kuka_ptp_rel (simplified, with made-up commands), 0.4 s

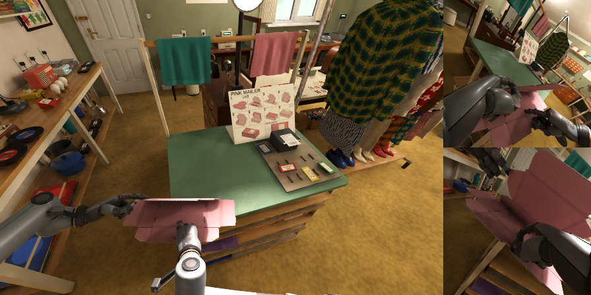R joints 5 15 -77 102 -40 -73 80, 354 100 795, 22 6 -97, 96 14 22, 0, tips 35 77 95, 30 111 120, 6 40 65, -13 38 60. L joints -6 67 -12 96 139 -63 -10, 414 267 902, -39 -87 -32, -92 36 15, 0, tips 35 -76 95, 30 -115 118, 6 -40 65, -13 -38 60. Torso joints 695. Base. Head -6 43. Camera 131 -9 1455, 73 -7 -68, -10 -100 0

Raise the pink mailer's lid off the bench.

R: PTP_REL {A1 0.02, A2 -0.01, A3 0.03, A4 -0.03, A5 0.05, A6 0.03, A7 -0.01}
L: PTP_REL {A1 -3.29, A2 -1.08, A3 0.34, A4 -0.23, A5 -0.27, A6 -1.06, A7 -3.62}
L: SET_thumb({thumb_x 0.3, thumb_y -1.5, thumb_z -0.8})
L: SET_index({index_x 0.5, index_y 3.6, index_z 1.8})
